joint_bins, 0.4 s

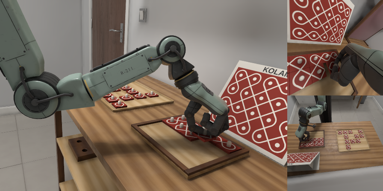R joints 32 14 103 -17 -84 25, 545 -337 44, 0 0 -100, 50 -87 0, 0, tips 22 42 128, 25 68 130, 8 53 76, -14 51 68. Torso joints 583. Base. Camera 13 -619 340, 66 68 -31, 73 -68 7

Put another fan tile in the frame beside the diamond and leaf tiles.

126 125 127 122 135 134 0 128 128 128 128 128 128 128 128 128 128 128 128 128 128 128 128
